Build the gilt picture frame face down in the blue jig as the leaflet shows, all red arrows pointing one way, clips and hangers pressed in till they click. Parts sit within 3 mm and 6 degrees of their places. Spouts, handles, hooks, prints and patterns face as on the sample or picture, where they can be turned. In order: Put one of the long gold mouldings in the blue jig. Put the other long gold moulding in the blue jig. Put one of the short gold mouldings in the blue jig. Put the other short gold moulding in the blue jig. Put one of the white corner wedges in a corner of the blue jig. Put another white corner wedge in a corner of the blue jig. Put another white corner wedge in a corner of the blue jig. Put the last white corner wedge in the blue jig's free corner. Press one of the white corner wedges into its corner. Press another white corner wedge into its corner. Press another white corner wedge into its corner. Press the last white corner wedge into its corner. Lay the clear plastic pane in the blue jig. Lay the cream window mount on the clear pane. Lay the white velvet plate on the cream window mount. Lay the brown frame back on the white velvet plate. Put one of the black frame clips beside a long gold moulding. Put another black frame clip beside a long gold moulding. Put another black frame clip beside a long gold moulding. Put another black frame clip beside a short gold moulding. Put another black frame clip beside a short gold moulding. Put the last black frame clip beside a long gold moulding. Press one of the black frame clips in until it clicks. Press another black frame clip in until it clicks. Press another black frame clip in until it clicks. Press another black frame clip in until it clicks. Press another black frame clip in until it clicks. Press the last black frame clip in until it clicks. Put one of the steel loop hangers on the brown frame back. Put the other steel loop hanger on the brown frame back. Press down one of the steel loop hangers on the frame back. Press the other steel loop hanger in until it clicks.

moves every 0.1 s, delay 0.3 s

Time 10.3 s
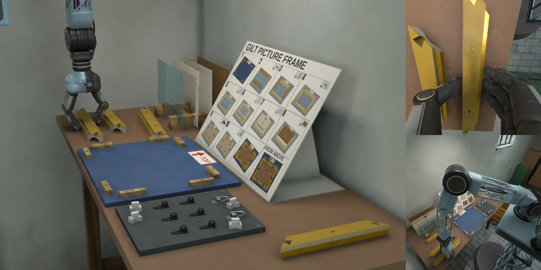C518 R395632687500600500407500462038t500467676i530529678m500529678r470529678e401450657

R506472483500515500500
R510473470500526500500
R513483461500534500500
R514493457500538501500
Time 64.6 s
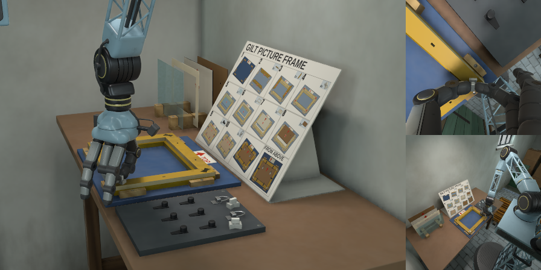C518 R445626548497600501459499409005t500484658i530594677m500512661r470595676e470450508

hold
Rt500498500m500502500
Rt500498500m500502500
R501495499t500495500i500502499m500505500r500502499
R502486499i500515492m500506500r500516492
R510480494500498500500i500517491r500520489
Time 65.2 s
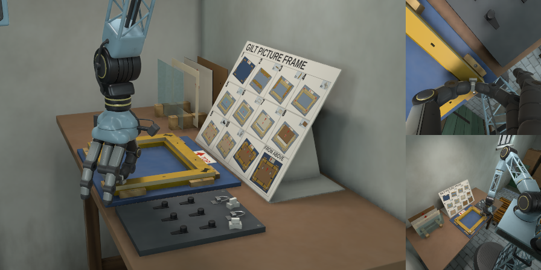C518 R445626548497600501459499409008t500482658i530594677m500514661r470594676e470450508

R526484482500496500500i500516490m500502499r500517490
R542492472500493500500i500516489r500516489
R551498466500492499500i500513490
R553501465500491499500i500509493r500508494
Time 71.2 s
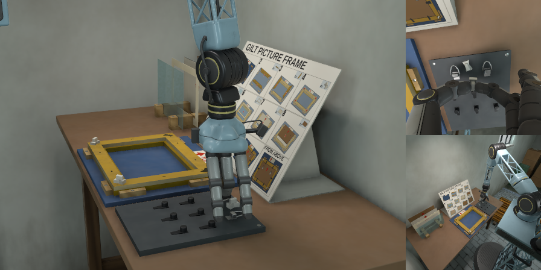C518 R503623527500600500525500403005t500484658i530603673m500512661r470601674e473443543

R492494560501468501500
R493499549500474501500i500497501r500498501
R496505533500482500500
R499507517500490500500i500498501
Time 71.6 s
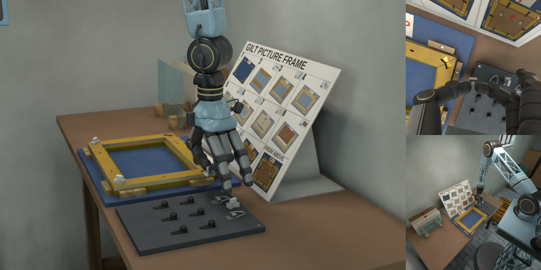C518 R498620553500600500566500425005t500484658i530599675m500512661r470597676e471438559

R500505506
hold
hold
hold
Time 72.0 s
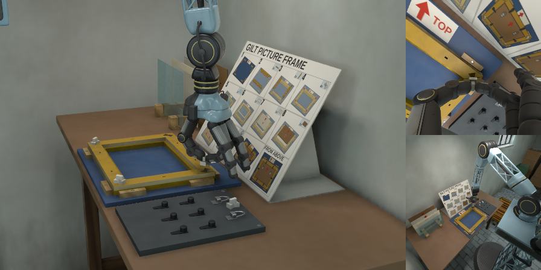C518 R496621568499600500585500447005t500484658i530596676m500512661r470595676e470439570

R500503499501495500500
R500506499501490501500
R500507500501490501500
R500506500500493501500
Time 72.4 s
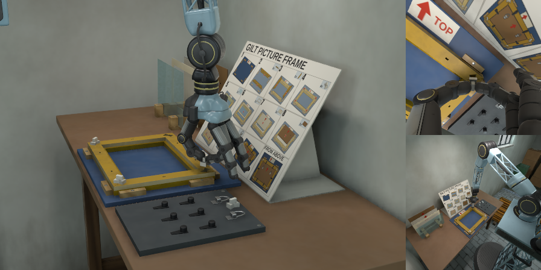C518 R496621569499600500585501447005t500484658i530595676m500512661r470595676e470439570

R500506500500497500500
R500506500
R500504500
hold
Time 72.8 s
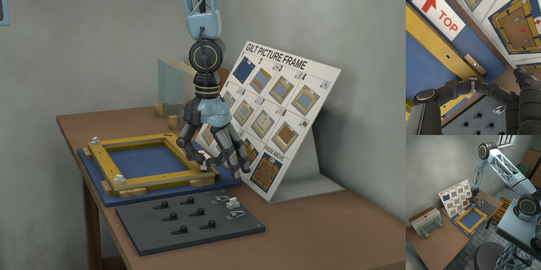C518 R496624569498600501591502458005t500484658i530595676m500512661r470595676e471442568

R499501500
hold
Rt500510494m500483490
R500500500t500504498m500494497
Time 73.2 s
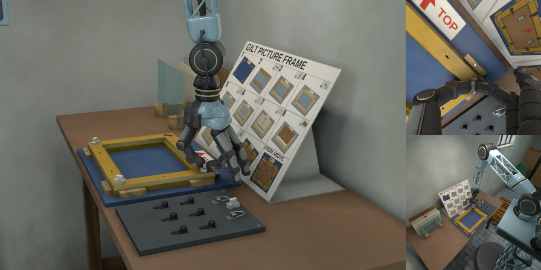C518 R496625569498600501591502459005t500484658i530595676m500512661r470595676e472443568

Rt500499500m500500501
R500499500m500501500
Rt500499500
Rt500498500m500502500
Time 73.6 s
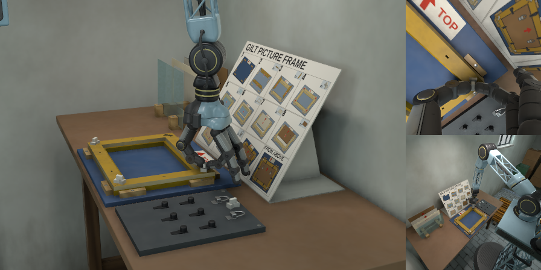C518 R496625569498600501591502459005t500484658i530595676m500512661r470595676e472443567

R500498499t500496500m500504500
R501489498500501500500t500494500i500510495m500507500r500510495
R503480493500502500500t500496500i500517491r500517491
R509482475500508500500i500521487m500503499r500517490
R517492454500515500500i500517488r500513491
R522502440500520500500i500510492r500509493
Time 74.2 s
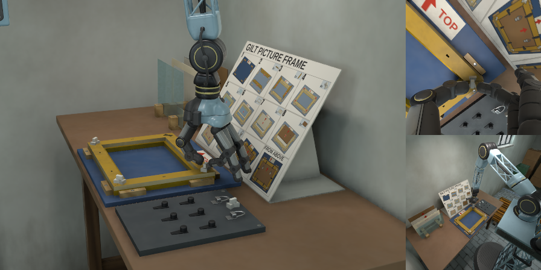C518 R496623568498600501591502458016t500479658i530601674m500518661r470600674e471442567

R523505437500521500500i500508493r500510491
R522505439499520499500t500501500r500508493
R520505445499518499500i500504496r500506495
R515511461499513499500i500504496
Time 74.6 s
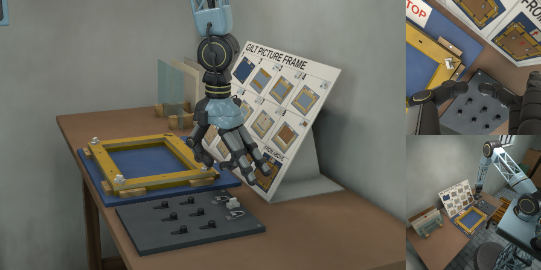C518 R503620550499600501580502439019t500478658i530620661m500520660r470617663e471439557

R508516478500507500500i500505496
R503512493
Ri500503497
hold
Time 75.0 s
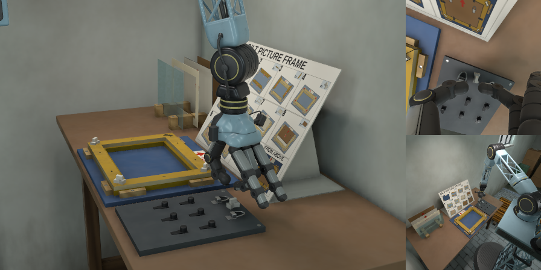C518 R511624530499600501564501423018t500478658i530621660m500520660r470625657e474444544

hold
R500506499499504499500
R500512499499508499500
R500515499
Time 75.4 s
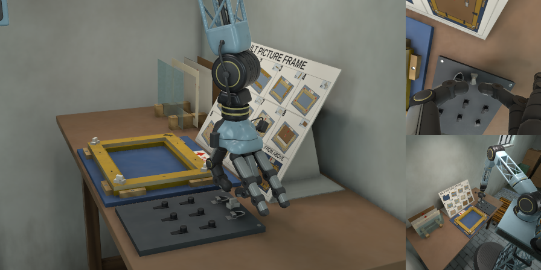C518 R511626529499600501563501423018t500479658i530625657m500520660r470625657e475447543

R500513500500503500500
R499508500
R500503500500500500500
R500500500
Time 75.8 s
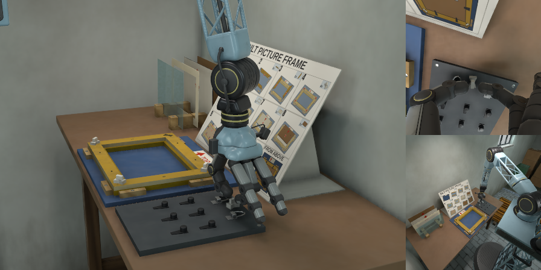C518 R511630529500600500558500418018t500479658i530625657m500520660r470625657e476451543

hold
Rt500502500m500498500
Rt500505500m500495500
hold
Rt500504500m500495500
Rt500504500m500495500
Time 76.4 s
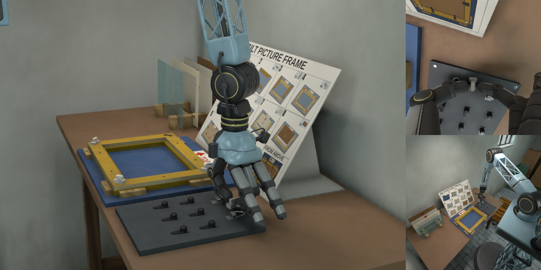C518 R511632529500600500557500418017t500479658i530625657m500519660r470625657e477453543

Rt500504500m500495500
Rt500499500m500499500
Rt500503497i500497503m500492495r500497503
Rt500508494i500493506m500484490r500493506
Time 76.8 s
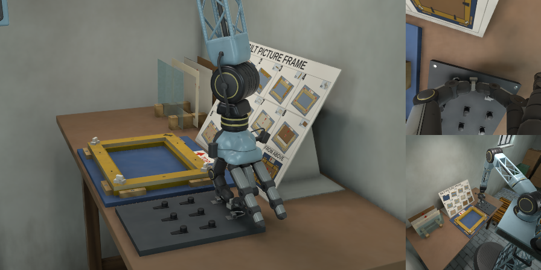C518 R511632529500600500557500418006t500484658i530625657m500513660r470625657e477453543

Rt500513491i500493506m500480486r500493506
R500498500t500513492i500492506m500480487r500492506
R499490500t500514492i500492506m500478487r500492506
R497481502500498500500i500492506r500492506
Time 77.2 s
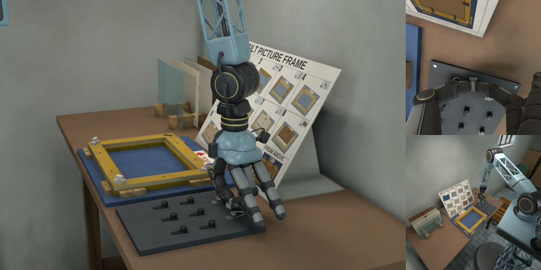C518 R511632529500600500557500418006t500484658i530622659m500513660r470622659e477453543

R488474512500492500500i500492505r500492505
R477474525500484500500t500514491i500492505m500478486r500492505
R469482540500476500500i500492505r500493504
R465492551500469500500i500492505r500493504
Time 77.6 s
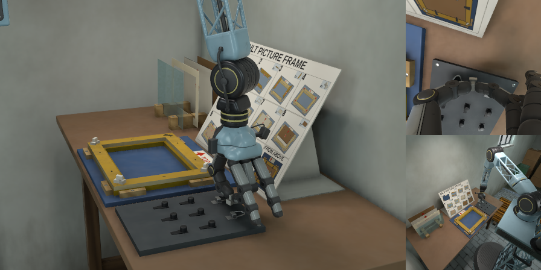C518 R511628529500600500558500419005t500484658i530613667m500512661r470612667e476449543

R464498557500466501500
R465499559500465501500i500496502r500495502
R467499560500466501500
R470499561500466500500r500496502
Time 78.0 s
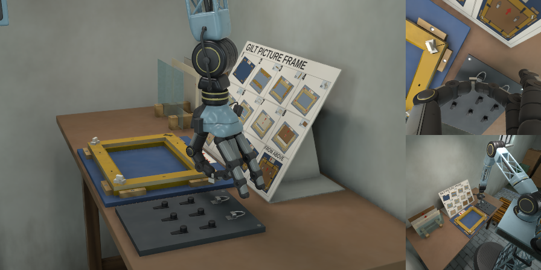C518 R499620543501600500580499440005t500484659i530603673m500512661r470603673e472439549

R473499563500466500500i500498501r500496502
R474499564500466500500
R476499564500466501500
R478499564500466501500
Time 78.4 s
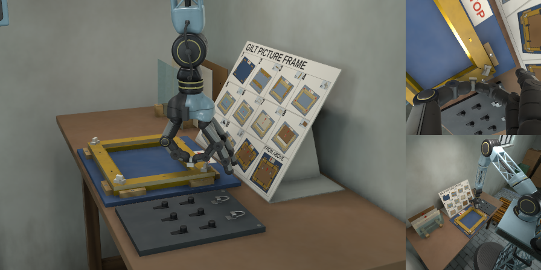C518 R486620567500600500599500486005t500484659i530599675m500512661r470598675e469436566

R482500565500466500500
R485500566500467500500
R487500567500467500500
R490499567500467500500
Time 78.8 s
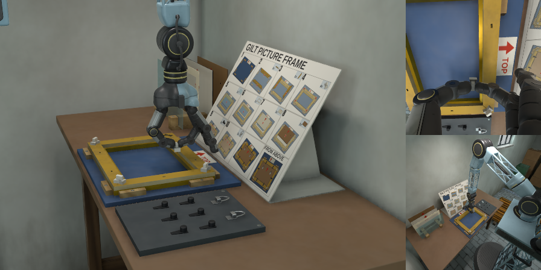C518 R475619593500600500594500534005t500484659i530597676m500512661r470595676e462435588

R492500564500469500500
R495501559501472500500
R497505544501480500500
R498508526501487500500
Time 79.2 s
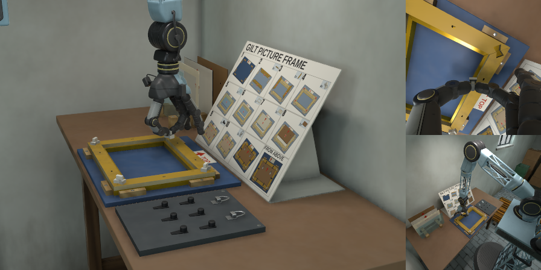C518 R470619620500600500568500574005t500484659i530597676m500512661r470595676e453436608

R498507511
R500503504500498499500
hold
hold
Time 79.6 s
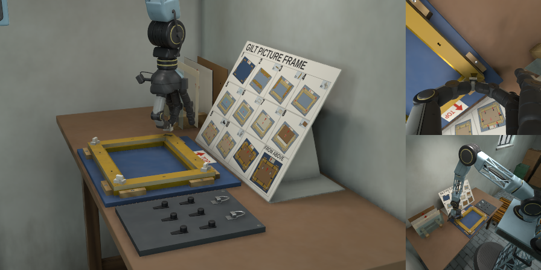C518 R468621639500600500542500591005t500484659i530597676m500512661r470595676e448440618

R501504497501500500500
R502508496502500501500
R501510496
R501509498
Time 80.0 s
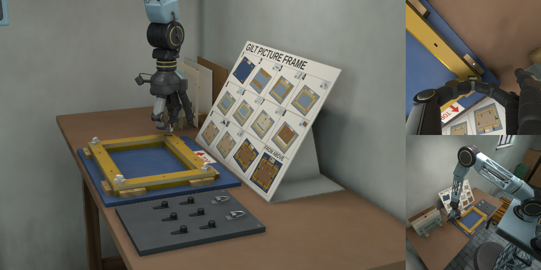C518 R468622640500600500540500592005t500484659i530597676m500512661r470595676e447441619

R499505500
hold
hold
R500501500t500510494m500483489
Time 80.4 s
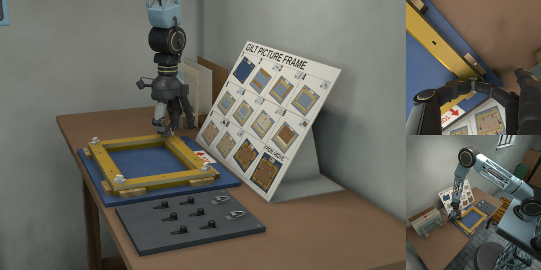C518 R468625639499600502540499592005t500484658i530597676m500512661r470595676e450444617

R500500500t500504498m500494497
Rt500499500m500500501
Rm500501500
R500500499t500499500
R500498499t500498500m500502500
R500492499t500496500m500504500
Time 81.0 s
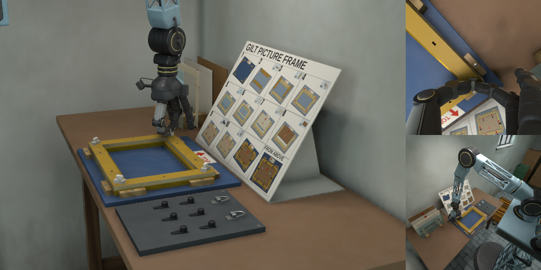C518 R468626639500600502540499592005t500484658i530597676m500512661r470595676e450444617

R500484500t500494500i500509495m500507500r500510495
R500480500t500496499i500516491m500505499r500517491
R500482500i500516490r500519489
R500489500i500513491r500516489
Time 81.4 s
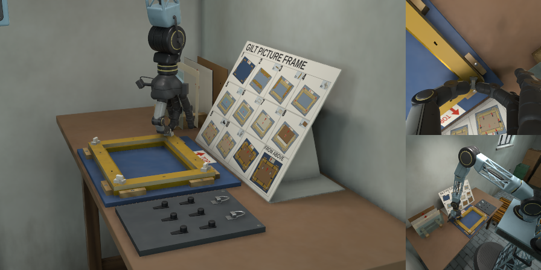C518 R468624639500600502540499592011t500481658i530597676m500515661r470595676e450443617

Rr500512491
Ri500507494r500509492
Ri500505496r500506495
Rt500505507i500505496m500495502r500504496
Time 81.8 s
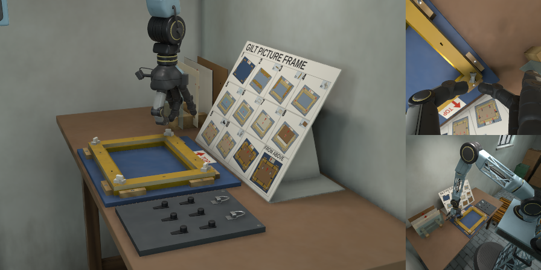C518 R468618639500600502540499592018t500478657i530614666m500519660r470617664e448437615

Rt500506507
Rt500506507i500504496m500495502r500504496
Rt500508504i500504496m500495502r500504496
Rt500510502i500504496m500495502
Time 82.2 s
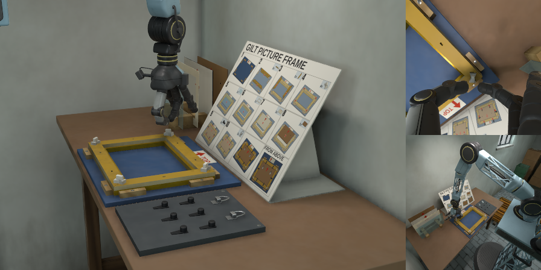C518 R468618639500600502540499592015t500479661i530620661m500517661r470623659e448437615

Rt500512500i500505496m500494501
Rt500511499m500494501
Ri500504496m500494501
Rt500505499i500503497m500494501
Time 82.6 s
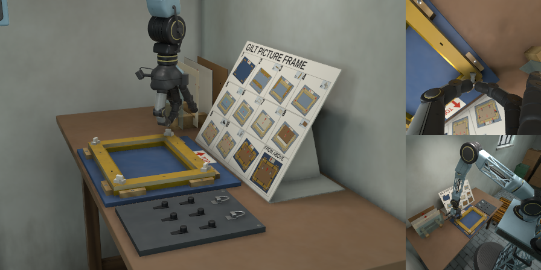C518 R468618639500600502540499592000t500489666i530620661m500511664r470623659e448437615

Rm500494501
Rt500505498m500494501
Rt500505498m500494501
Rt500504499m500494501
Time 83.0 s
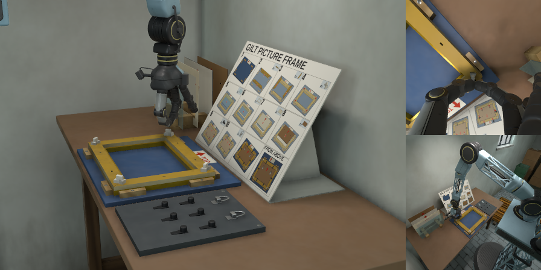C518 R468618639500600502540499592000t500492669i530626656m500511668r470623659e448437615

R500499499500499500500t500502501m500494501
R501493495500494500500t500500503m500494501
R501488491500487500500t500498504m500494501
R501489486500474500500m500495501
R500495484500461500500t500500501m500496501
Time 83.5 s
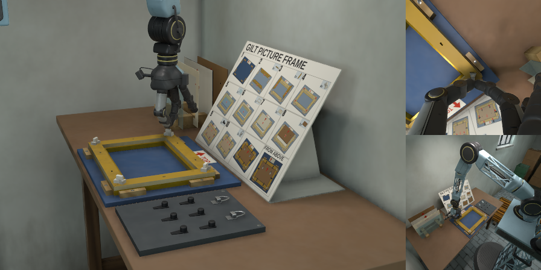C518 R468618639499600502540499592000t500491671i530626656m500511672r470623659e448437615

R501498488499454500500
R501497494499453500500
R500497501500453500500
R500497506500453500500
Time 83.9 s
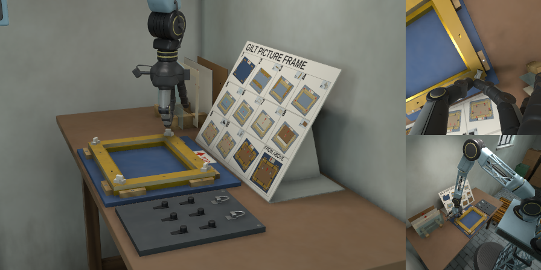C518 R468614634499600502506499600000t500488675i530626656m500509676r470623659e451433608

R499497511500454499500
R499497514500456499500
R498501513500465499500
R499505509500477500500
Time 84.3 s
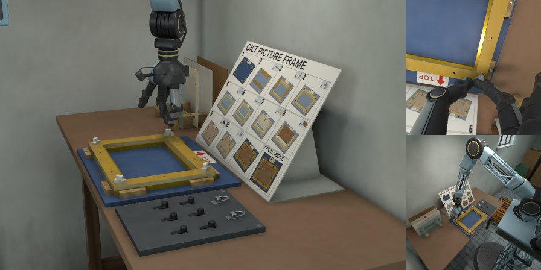C518 R469613634499600501442499581000t500488675i530626656m500509677r470623659e455433602

R499505504500489500500
R499502502500496500500
hold
R500500500
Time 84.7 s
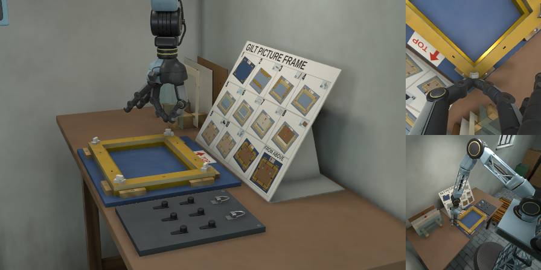C518 R468613639500600500410500543000t500488675i530626656m500509677r470623659e457435600

hold
hold
R500506499
R499512499
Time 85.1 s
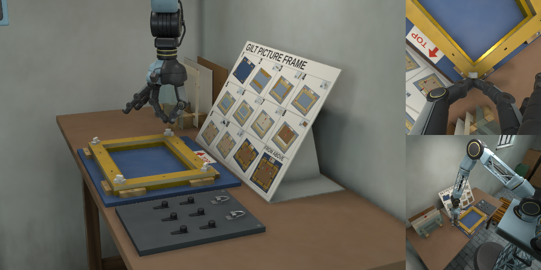C518 R468614639500600500408500539000t500488675i530626656m500509677r470623659e457436600

R499514499
R500510500
R500506499
R500503500m500496499
